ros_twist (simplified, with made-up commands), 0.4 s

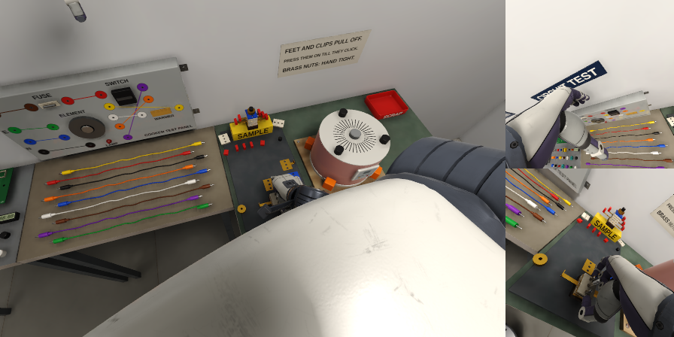R 301 -265 823, 0 5 -100, 95 -32 -1, 23, tips 16 21 107, 17 73 107, 6 45 63, -10 42 56, -22 42 51. L 624 -35 1322, 0 0 -100, -100 0 0, 96, tips 15 12 123, 21 -106 124, 4 -106 125, -13 -107 122, -28 -104 102. Base. Head -34 60. Camera 105 -37 1522, 41 -28 -87, -56 -83 0

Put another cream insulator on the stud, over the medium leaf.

right_twist: {linear: {x: 0.000, y: -0.001, z: -0.012}, angular: {x: 0.00, y: 0.00, z: 0.00}}
right_gripper: {position: 0.008}
right_thumb: {thumb_x: 0.000, thumb_y: 0.000, thumb_z: 0.000}
right_index: {index_x: 0.000, index_y: 0.000, index_z: 0.000}
right_middle: {middle_x: 0.000, middle_y: 0.000, middle_z: 0.000}
right_ring: {ring_x: 0.000, ring_y: 0.000, ring_z: 0.000}
right_little: {little_x: 0.000, little_y: 0.000, little_z: 0.000}
left_twist: {linear: {x: 0.000, y: 0.000, z: 0.000}, angular: {x: 0.00, y: 0.00, z: 0.00}}
left_gripper: {position: 0.096}
left_thumb: {thumb_x: 0.000, thumb_y: 0.000, thumb_z: 0.000}
left_index: {index_x: 0.000, index_y: 0.000, index_z: 0.000}
left_middle: {middle_x: 0.000, middle_y: 0.000, middle_z: 0.000}
left_ring: {ring_x: 0.000, ring_y: 0.000, ring_z: 0.000}
left_little: {little_x: 0.000, little_y: 0.000, little_z: 0.000}
cmd_vel: {linear: {x: 0.000, y: 0.000}, angular: {z: 0.000}}
head: {pan: 0.00, tilt: 0.00}
